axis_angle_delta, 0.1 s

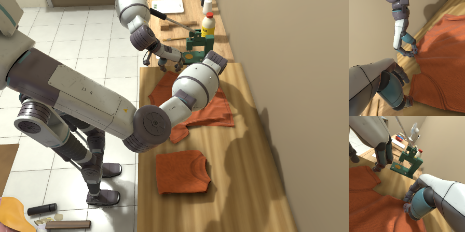R 655 149 18, -1 0 -100, 26 97 0, 0, tips 21 52 149, 30 70 153, 6 69 151. L 485 227 49, 0 25 -97, -100 -8 -2, 40, tips 21 -27 153, 30 -88 155, 6 -88 154. Base. Camera 438 -731 922, 4 60 -80, 100 -7 0

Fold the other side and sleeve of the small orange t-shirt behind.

right position: 0.0 0.0 -0.3; thumb: 0.1 -0.1 0.1; index: 0.0 -0.2 0.0; middle: 0.0 0.2 0.2
left position: 0.0 0.0 -0.1; rotation: 0.06 1.00 -0.04 0.1; gripper: 4.0; thumb: 0.0 0.0 0.0; index: 0.0 0.0 0.0; middle: 0.0 0.0 0.0
base: 0.0 0.0 0.0
